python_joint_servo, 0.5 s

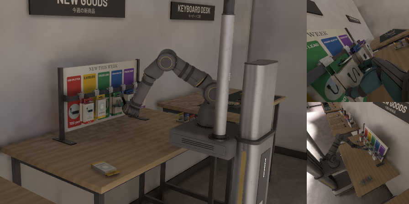R joints -37 50 -13 105 -105 64 -119, 597 60 155, 98 0 -18, 0 -100 0, 52, tips 12 7 105, 18 72 105, 3 72 105. Torso joints 575. Base. Camera -687 1516 622, 57 -79 -22, -81 -59 3
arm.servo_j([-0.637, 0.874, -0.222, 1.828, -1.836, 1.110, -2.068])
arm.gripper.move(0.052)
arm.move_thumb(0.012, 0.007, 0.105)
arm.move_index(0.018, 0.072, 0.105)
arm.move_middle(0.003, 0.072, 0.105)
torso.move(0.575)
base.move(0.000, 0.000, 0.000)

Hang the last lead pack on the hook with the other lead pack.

arm.servo_j([-0.637, 0.878, -0.222, 1.826, -1.837, 1.110, -2.066])
arm.gripper.move(0.058)
arm.move_thumb(0.012, 0.004, 0.105)
arm.move_index(0.018, 0.075, 0.105)
arm.move_middle(0.003, 0.076, 0.105)
